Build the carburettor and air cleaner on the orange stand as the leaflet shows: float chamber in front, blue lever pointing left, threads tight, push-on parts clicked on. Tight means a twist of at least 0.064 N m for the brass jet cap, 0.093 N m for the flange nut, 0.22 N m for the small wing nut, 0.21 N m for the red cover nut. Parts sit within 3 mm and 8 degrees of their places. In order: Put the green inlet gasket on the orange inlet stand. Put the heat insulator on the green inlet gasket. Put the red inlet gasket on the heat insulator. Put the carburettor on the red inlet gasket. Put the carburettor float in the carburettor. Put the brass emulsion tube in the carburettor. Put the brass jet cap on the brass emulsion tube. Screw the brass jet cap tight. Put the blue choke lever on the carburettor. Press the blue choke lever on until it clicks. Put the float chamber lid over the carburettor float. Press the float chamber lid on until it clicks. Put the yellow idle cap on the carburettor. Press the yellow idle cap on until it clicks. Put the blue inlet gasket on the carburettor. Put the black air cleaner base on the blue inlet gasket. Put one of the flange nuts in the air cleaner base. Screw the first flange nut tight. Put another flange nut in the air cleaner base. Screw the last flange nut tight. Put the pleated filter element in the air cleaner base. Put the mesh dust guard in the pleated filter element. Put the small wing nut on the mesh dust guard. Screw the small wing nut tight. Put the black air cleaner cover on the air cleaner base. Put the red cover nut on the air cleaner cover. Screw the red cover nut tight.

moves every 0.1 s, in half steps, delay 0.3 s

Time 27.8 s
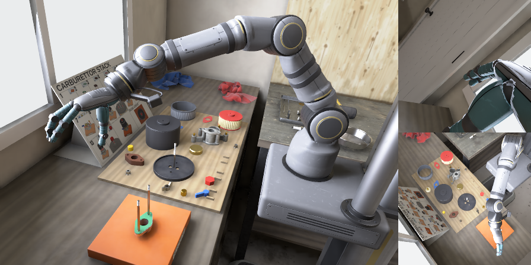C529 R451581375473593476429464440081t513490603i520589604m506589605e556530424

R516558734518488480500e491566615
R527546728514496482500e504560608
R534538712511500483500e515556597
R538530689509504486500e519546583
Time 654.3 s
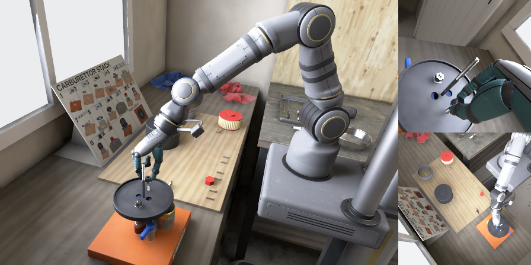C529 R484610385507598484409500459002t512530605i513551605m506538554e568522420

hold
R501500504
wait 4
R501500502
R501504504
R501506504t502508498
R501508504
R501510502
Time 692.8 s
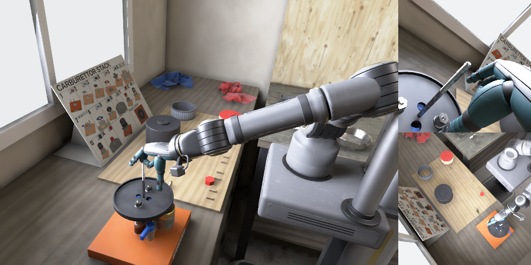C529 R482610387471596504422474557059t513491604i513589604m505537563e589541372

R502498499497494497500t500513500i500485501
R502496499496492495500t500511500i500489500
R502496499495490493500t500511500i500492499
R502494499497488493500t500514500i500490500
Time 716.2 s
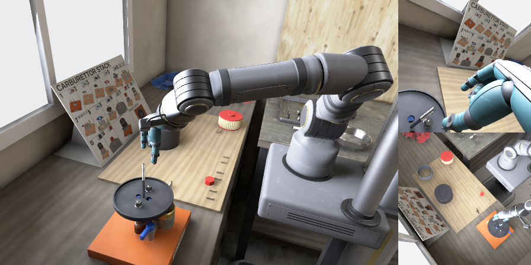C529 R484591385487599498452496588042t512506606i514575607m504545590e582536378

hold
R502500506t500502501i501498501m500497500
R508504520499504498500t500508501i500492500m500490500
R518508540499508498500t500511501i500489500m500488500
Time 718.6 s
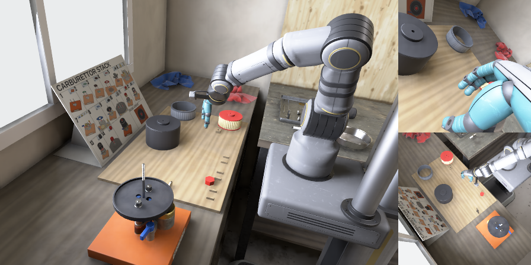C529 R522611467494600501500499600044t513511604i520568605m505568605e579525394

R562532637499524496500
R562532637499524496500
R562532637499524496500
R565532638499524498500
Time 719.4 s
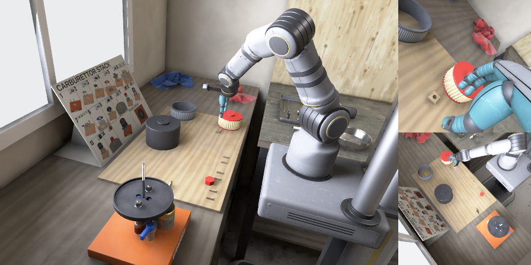C529 R541621508498600500524500597044t513511604i520568605m505568605e558528419

R545522594499516498500
R537516572500512500500
R525510546500508500500
hold
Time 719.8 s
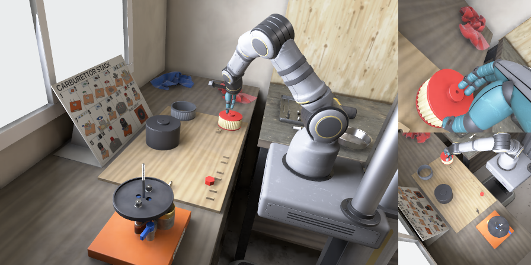C529 R550626528500600500535500594044t513511604i520568605m505568605e553533436

hold
hold
hold
hold
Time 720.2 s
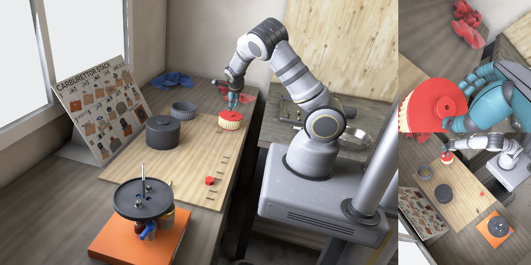C529 R554627535500600499539501592044t513511604i520568605m505568605e553537445

hold
hold
R499498498
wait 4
R498504501
R498508501
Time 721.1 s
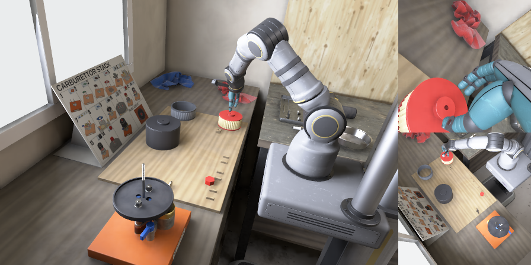C529 R554627535500600500539501592044t513511604i520568605m505568605e553537445

R497512499
R499514498
R499516498
R499516498
R499516498
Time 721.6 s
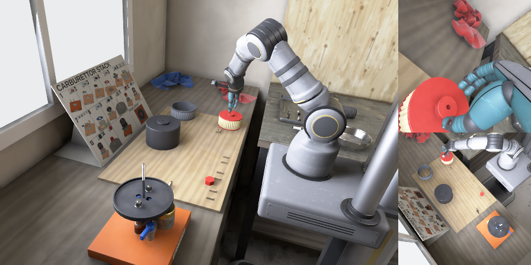C529 R554628535500600500539500592044t513511604i520568605m505568605e553537445

R499516498
R499516498
R500516500
R500516500
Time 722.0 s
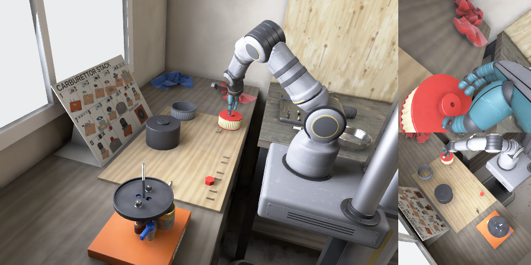C529 R554631534500600499539501592044t513511604i520568605m505568605e552538445

R500514500
R500514500
R500512500
hold
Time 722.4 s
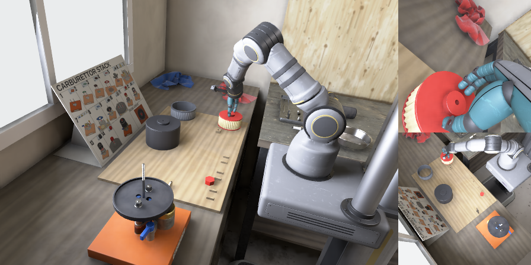C529 R554633534500600499539501592044t513511604i520568605m505568605e551540446

R500500500
hold
Ri501500500
hold
hold
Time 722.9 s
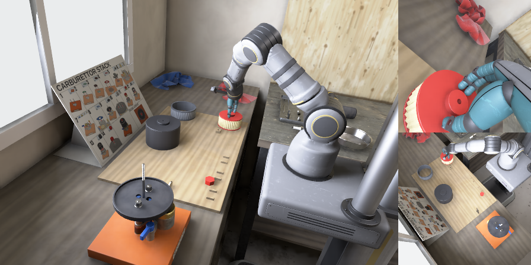C529 R554634534500600500539500592044t513511604i520568605m505567605e550541446

Rm500501501
Rt500505500i500495500m500495500
hold
Rt500505500i499495500m500495500
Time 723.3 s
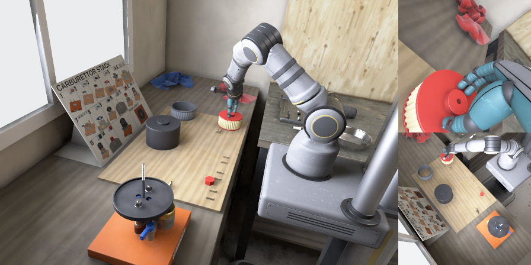C529 R554634534500600500539500592044t513511604i520567605m505567605e550540446

Rt500504500i500495500m500495500
Rt500504500i500495500m500495500
Rt500504500i500495500m500495500
Rt500499500i500494500m500495500
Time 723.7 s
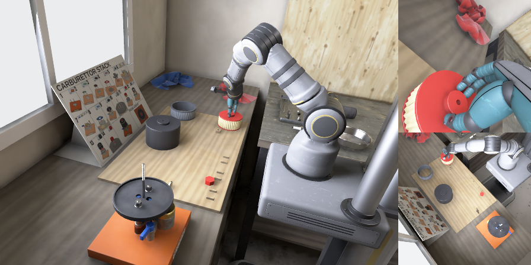C529 R554634534500600500539500592035t513516604i520563605m505563605e550540446

Ri500494500m500499500
Ri500493500m500501500
Rt500504499i499498499m500498499
Rt500510499i499496499m500495499
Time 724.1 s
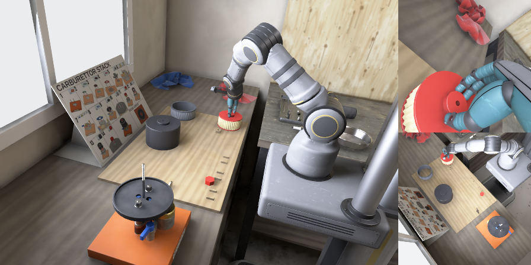C529 R554634534500600500539500592030t513515605i521558606m505558605e550540446

Rt501515497i499494498m500493498
Rt501516497i499492498
Ri499491498m500493498
hold
hold
R498500501
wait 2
R497486499500498500500t502513497i498493498m499494498
R495470493500496500500t502511498i499494498m499495498
R486454475500490500500
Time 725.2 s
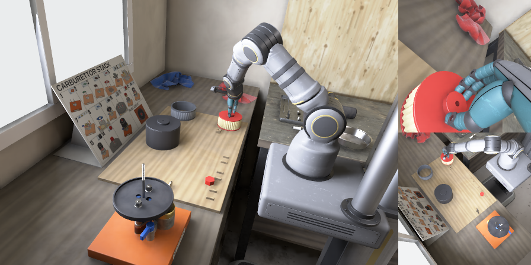C529 R554634534500600500539500592027t512517605i521557606m506556605e550540446

R476448456500484500500t501511498
R460448432500476500500t501512498
R448450417500472500500t501513497i499493498
R438454406500468500500t501515497i498492498m500494498
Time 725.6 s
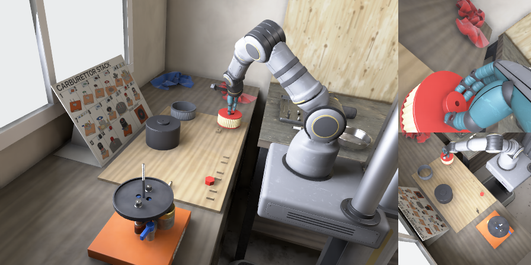C529 R552630533500600500537500593027t513517605i521557605m505556605e551538444

R432458402500468500500
R428460399500468500500
R426462400499468498500i499492498
R426462400499466498500t500515497
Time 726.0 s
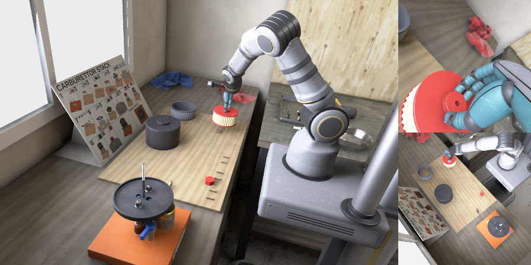C529 R545622520500600500522500597027t513517605i520557605m505556605e556531433

R426462400497466499500
R426462400498466501500
R428462397498468501500
R428462397500468500500
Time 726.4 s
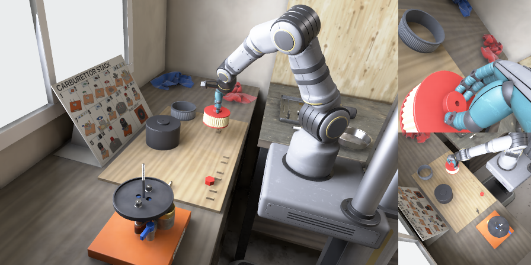C529 R533616504500600501505499600027t513517604i520557605m505556605e561526421

R429462397500466500500
R431462396500466500500
R435462394498466501500
R437460394498466501500
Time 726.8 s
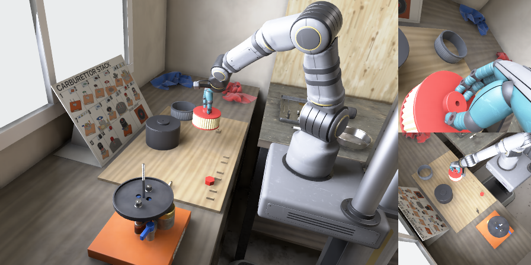C529 R522610489500600500487500599027t513517604i520557605m505556605e569522412

R441460392500466500500
R442460392499466498500
R445460388499466498500
R449460387500466500500e537492496
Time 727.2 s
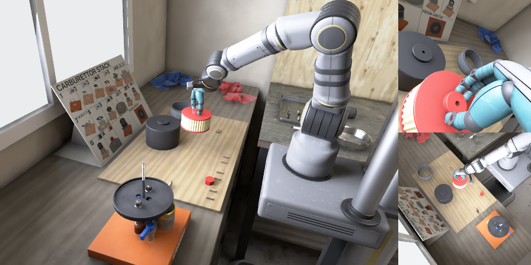C529 R512604472500600500469500595027t513517604i520557605m505556605e577520407

R453460385498466501500e536494499
R456460386498466501500e532494500
R459460385498466501500e525496499
R461460384500466500500e521498498
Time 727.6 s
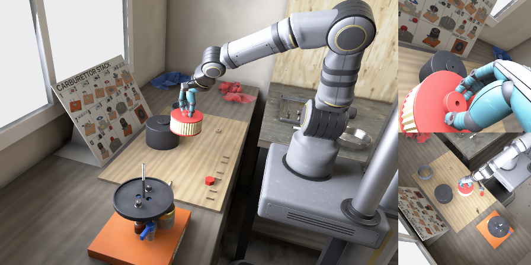C529 R504598455500600501453500588027t513517604i520557605m505556605e583520405

R464462381500466500500
R467462382500466500500
R469460381498466501500
R470460381497466499500
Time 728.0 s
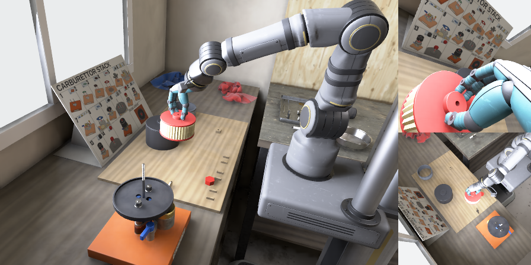C529 R497592437500600500437500578027t513517604i520557605m505556605e588519404

R472460380497466499500
R472460380500466500500
R472460380500466500500
R470460381500466500500
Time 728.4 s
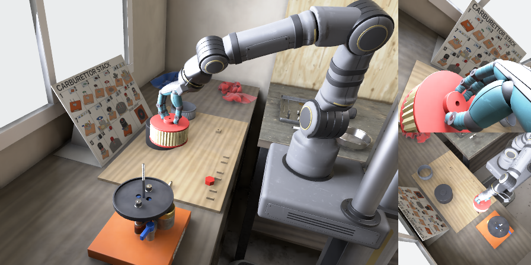C529 R492586418500600500424500565027t513517604i520557605m505556605e590519404

R470462381498466501500
R467466382498466501500
R466474386498466501500
R469498405500472500500
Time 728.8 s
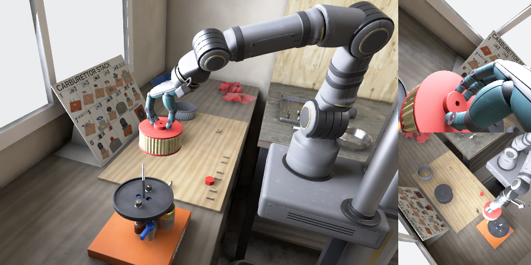C529 R488580399500600501414500551027t513517604i520557605m505556605e589520401

R476524428500478500500
R484550459498486501500
R492564480
R496564495
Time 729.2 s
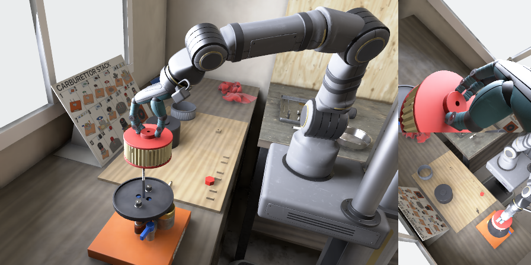C529 R483577381500600501406500535027t513517604i520557605m505556605e584523396

R500554500
R501534502
hold
hold
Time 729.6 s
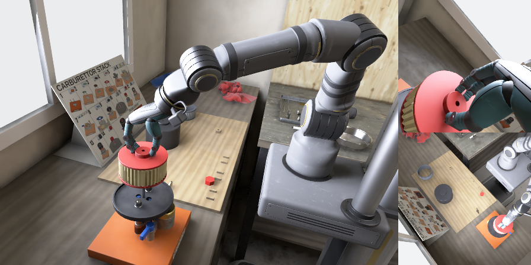C529 R482585377500600500405500531027t513517604i520557605m505556605e582525393

hold
hold
hold
hold
R500498504
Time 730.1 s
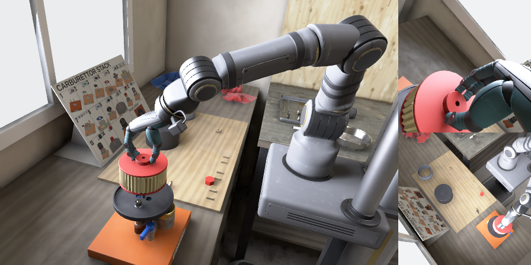C529 R482590377500600500405500531027t513517604i520557605m505556605e582526392

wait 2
R498500507501500497500
R499502509503500497500
R497504510505500496500
R498506507
R498508505
R500510504
R501510504
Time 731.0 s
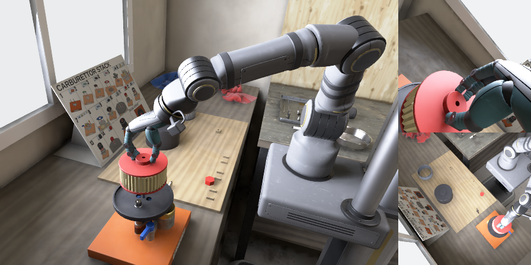C529 R481590378501600502405501531027t513517604i520557605m505556605e581526392

R501510502
R501508502
hold
R499502503
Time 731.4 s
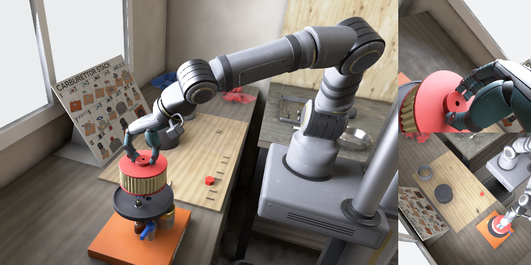C529 R481592379502600502405501531027t513517604i520557605m505556605e581526391

hold
hold
hold
hold
R501512502
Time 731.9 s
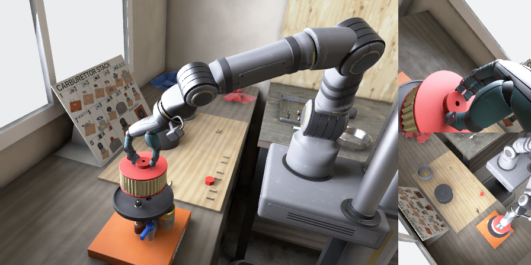C529 R481593379502600502405501531027t513517604i520557605m505556605e581527391

R501524502
R501536502
R500540504m500493497
R500540504
R500540504
R501534502
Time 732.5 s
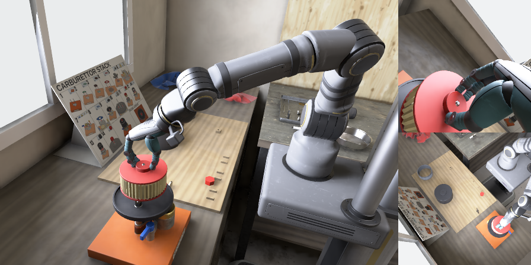C529 R481596378502600502405501531027t513517604i520557605m505556605e580527390

R501524502
hold
R499506503
hold
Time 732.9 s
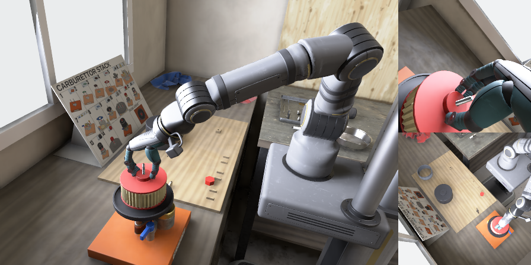C529 R481602379502600502405501531027t513517604i520557605m505556605e579529388

R499500503
hold
hold
Rt500508499i500496499m500496499
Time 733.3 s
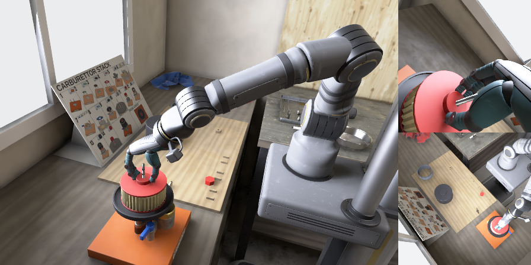C529 R481604379502600502405501531027t512517605i520557605m505556605e579529387

Rt500499500i500499500m500499500
Ri500501500m500501500
Rt500499500i500502500m500502500
Rt500499500i500503500m500503500
Rt500498500i500503500m500503500
Rt500494500i499510500m500509500
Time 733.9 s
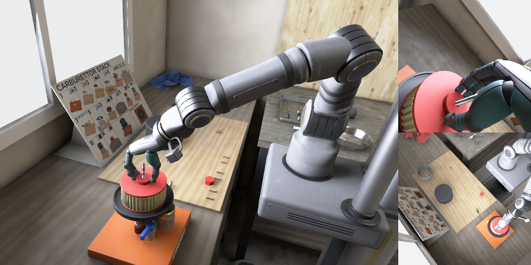C529 R481604379502600502405501531030t512515605i520557605m505557605e579529387

Rt500496500
Rt500498500
hold
Ri501500500m500501500
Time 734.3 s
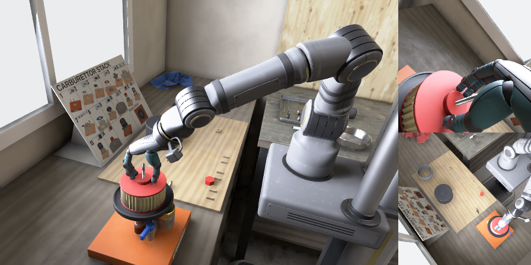C529 R481604379502600502405501531040t512511605i520564605m505563605e579529387

hold
R499496503
R501490502
R501478502
R501462502i499500500
R499448503
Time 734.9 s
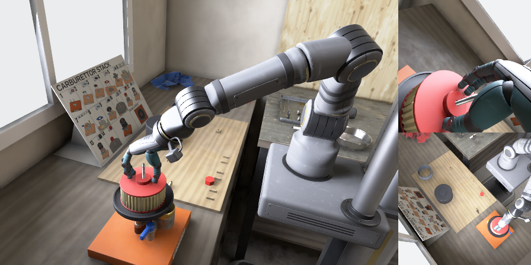C529 R481604379502600502405501531045t512510605i521568605m505567605e579529387

R499440503
R499444503
R499454503
R500470504
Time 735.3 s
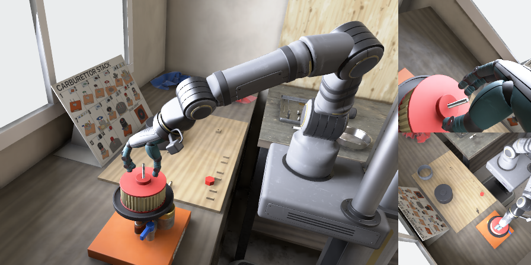C529 R481599378501600502405501531045t512510605i520568605m505567605e580528389

hold
R501492502
hold
hold
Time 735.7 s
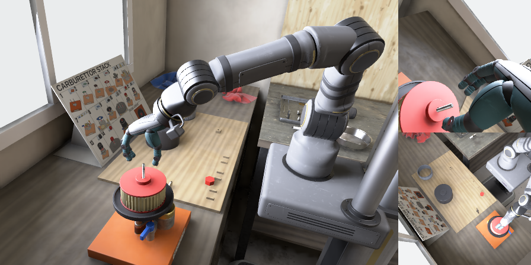C529 R481591379502600502405501531045t512510605i520568605m505567605e580526391

hold
R502504523500504500500t500503500i500497500m500497500e506500498
R506510547500510500500t500508500i500492500m500492500
R510520580500516500500t500512500i500488500m500488500
R514526606498522501500t500503500i500497500m500497500
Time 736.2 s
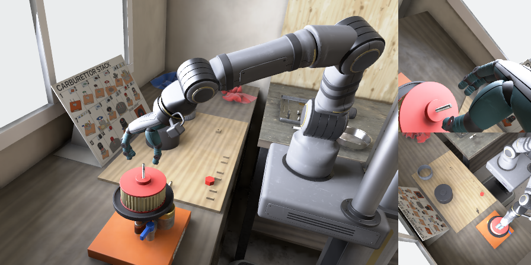C529 R481591378502600502405501531045t512510605i520568605m505567605e581526391

R516530629498526501500t501506499i500497499m500498499
R519534643500528500500t500502500i500497500m500498500
R520536651500530500500t500504500i500495500m500495500
R519538654500532500500t500501500i500498500m500499500
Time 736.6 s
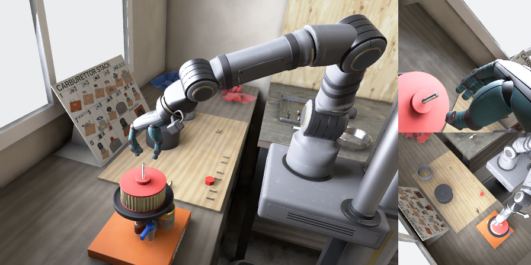C529 R483593388502600502407501537027t512519605i520559606m505558605e582525393

R520538655500532500500t501506498i500498499m500498499
R520538655500532500500t500502500i500499500m500499500
R522538655500532500500t500503500i500498500m500498500
R522536655500530500500t500507498i500496499m500496499
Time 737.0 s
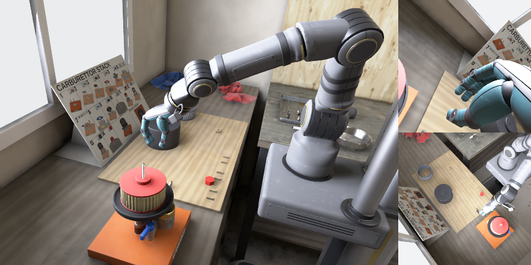C529 R486599410501600501414501551021t513522605i520556605m505556605e582523397

R521536653500530500500t501512496i499494498m500494498
R519536654500532500500t500498501i500501501m500501501
R522538655501532502500
R522538655501532502500i501504501
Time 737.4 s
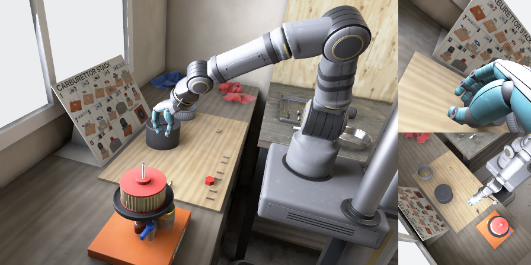C529 R489605433502600500424501565015t513526604i520553605m505554605e578523400

R522538655501532502500
R520538655500532500500
R520538655500532500500
R520538655500530500500
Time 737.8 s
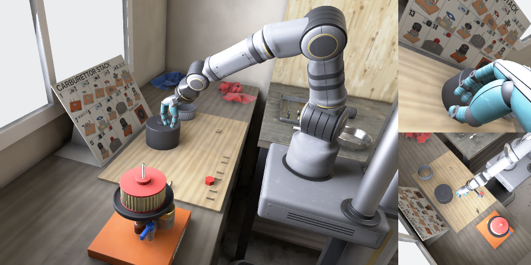C529 R492610457501600500436501577016t513526604i520554605m506554605e569524405

R522538655501530502500
R522536655501530502500
R522536655501532502500
R521538653501532502500
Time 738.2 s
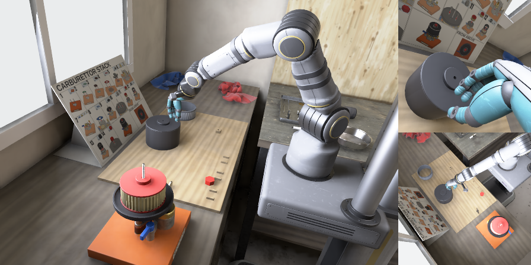C529 R495616481501600500450501586018t513525605i520555605m505555606e559528414

R521538653501532502500
R522538650501532502500
R521536642501530502500
R521532629500526500500
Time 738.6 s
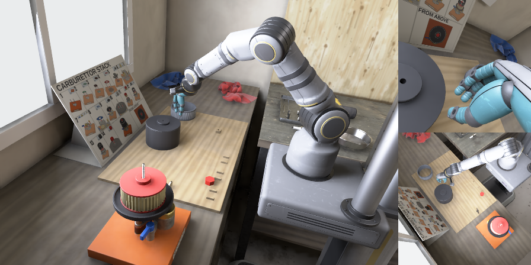C529 R498622504501600500465501594018t513525605i520555605m505555606e550535427

R516526606500522500500
R513520583501516502500
R508512553501510502500
hold
